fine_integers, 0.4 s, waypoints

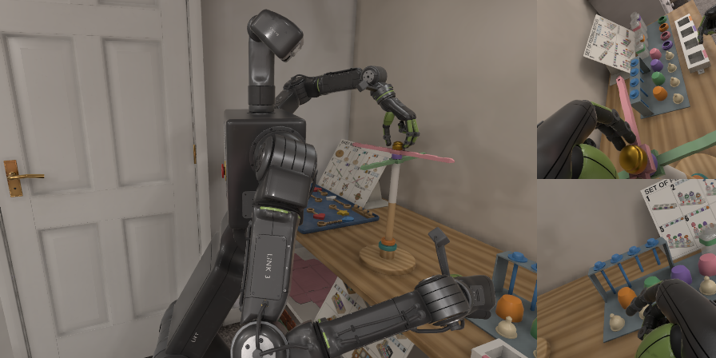R 398 -254 971, 19 85 -49, 98 -19 4, 47, tips 15 4 125, 16 89 126, 6 43 74, -10 40 66, -21 39 60. L 458 159 1200, 0 0 -100, -62 79 0, 38, tips 15 -20 124, 24 -74 125, 7 -73 125, -10 -40 66, -21 -39 59. Base. Camera -79 -857 1383, 13 95 -27, 99 -14 0
39750,-25423,97095,-17485,-14709,-10567,4725,1530,390,12478,1552,8900,12557,632,4331,7416,-978,3992,6636,-2127,3931,6006,45821,15911,119998,-10270,29675,16,3845,1482,-2009,12416,2398,-7364,12534,656,-7343,12516,-992,-4022,6600,-2144,-3880,5942,0,0,0

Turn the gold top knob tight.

39727,-25453,97112,-17485,-14699,-10564,4682,1552,435,12478,1549,8894,12560,625,4318,7422,-982,3992,6550,-2104,3933,6017,45787,15726,119973,-20373,23912,6,3857,1487,-1930,12409,2394,-7348,12532,658,-7355,12517,-994,-4027,6618,-2121,-3880,5943,-3,1,-1
